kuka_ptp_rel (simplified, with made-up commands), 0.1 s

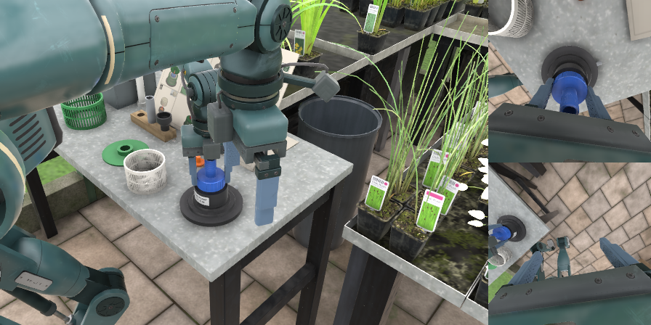R joints -20 136 32 108 -48 81 -144, 396 -273 1077, 0 0 -100, 0 -100 0, 110. L joints 102 16 -111 98 -80 71 -22, 427 26 859, 0 0 -100, 98 -17 0, 59. Torso joints 332. Base. Camera 249 -663 1409, 28 76 -58, 94 -33 2

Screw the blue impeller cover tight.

L: PTP_REL {A1 -0.58, A2 0.27, A3 0.70, A4 0.14, A5 -0.62, A6 0.56, A7 -11.28}
L: GRIP(56.2)
